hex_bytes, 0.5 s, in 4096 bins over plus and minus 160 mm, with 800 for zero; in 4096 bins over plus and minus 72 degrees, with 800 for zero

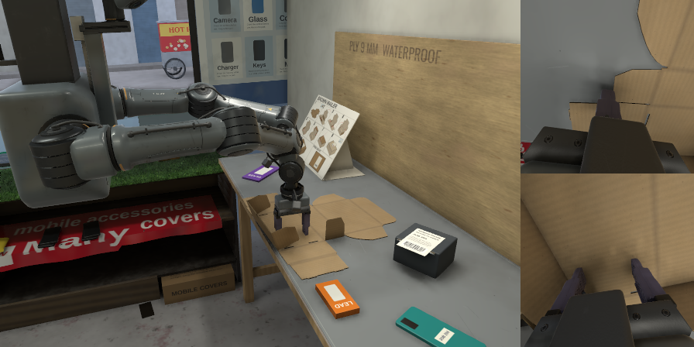R 78 622 1056, 0 100 0, 97 0 25, 75. L 88 611 1318, 1 100 0, 23 -1 -97, 0. Base. Camera 637, -1 37 93, 100 3 0

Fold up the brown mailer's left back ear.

80080080080080080031E8637E07FF801802771FFC800800800
